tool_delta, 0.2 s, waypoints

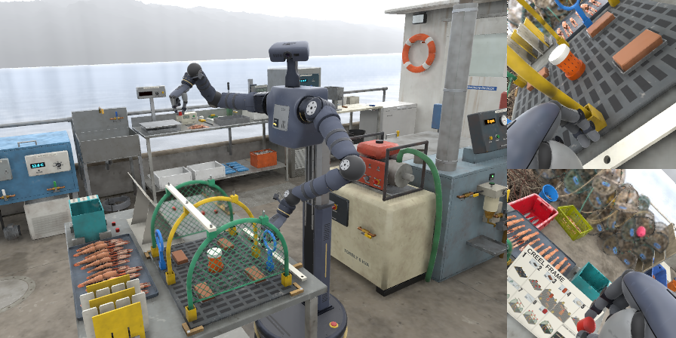R -371 255 1829, 0 100 0, -81 0 -58, 5, tips 15 33 125, 15 61 125, 7 45 64, -10 42 57, -22 41 52. L 46 772 1427, 0 100 -1, 88 0 48, 38, tips 15 -20 125, 23 -73 125, 6 -73 125, -10 -40 66, -21 -39 60. Base. Camera 829, -1 29 96, 100 3 0

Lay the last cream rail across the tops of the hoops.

R500500500500500500495t501507498i501492498m500500500r500500500l501499501 L501498519499501499499t500501500i500499500r500500500l500500500 B500500500
